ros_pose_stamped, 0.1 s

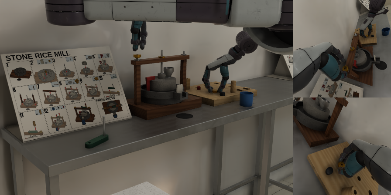R 705 -299 52, 4 2 -100, 87 48 4, 21, tips 21 35 153, 34 76 155, 9 77 154. L 734 124 275, 1 0 -100, -63 78 -1, 36, tips 21 -30 153, 33 -86 155, 9 -87 155. Base. Camera -373 957 419, 76 -60 -25, -62 -78 0
right_pose: {position: {x: 0.7054, y: -0.2991, z: 0.0517}, orientation: {x: 0.508, y: 0.861, z: 0.017, w: 0.014}}
right_gripper: {position: 0.0212}
right_thumb: {thumb_x: 0.0209, thumb_y: 0.0350, thumb_z: 0.1532}
right_index: {index_x: 0.0336, index_y: 0.0759, index_z: 0.1547}
right_middle: {middle_x: 0.0088, middle_y: 0.0774, middle_z: 0.1540}
left_pose: {position: {x: 0.7342, y: 0.1245, z: 0.2754}, orientation: {x: -0.331, y: 0.943, z: -0.001, w: 0.006}}
left_gripper: {position: 0.0363}
left_thumb: {thumb_x: 0.0212, thumb_y: -0.0298, thumb_z: 0.1530}
left_index: {index_x: 0.0333, index_y: -0.0864, index_z: 0.1551}
left_middle: {middle_x: 0.0089, middle_y: -0.0866, middle_z: 0.1546}
base: {forward: 0.0000, left: 0.0000, turn_left: 0.000}

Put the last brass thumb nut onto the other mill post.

right_pose: {position: {x: 0.7058, y: -0.2996, z: 0.0498}, orientation: {x: 0.508, y: 0.861, z: 0.018, w: 0.015}}
right_gripper: {position: 0.0060}
right_thumb: {thumb_x: 0.0220, thumb_y: 0.0477, thumb_z: 0.1503}
right_index: {index_x: 0.0325, index_y: 0.0705, index_z: 0.1529}
right_middle: {middle_x: 0.0083, middle_y: 0.0717, middle_z: 0.1521}
left_pose: {position: {x: 0.7346, y: 0.1244, z: 0.2753}, orientation: {x: -0.331, y: 0.943, z: -0.001, w: 0.006}}
left_thumb: {thumb_x: 0.0214, thumb_y: -0.0293, thumb_z: 0.1528}
left_index: {index_x: 0.0336, index_y: -0.0855, index_z: 0.1545}
left_middle: {middle_x: 0.0089, middle_y: -0.0859, middle_z: 0.1546}
base: {forward: 0.0000, left: -0.0001, turn_left: 0.000}
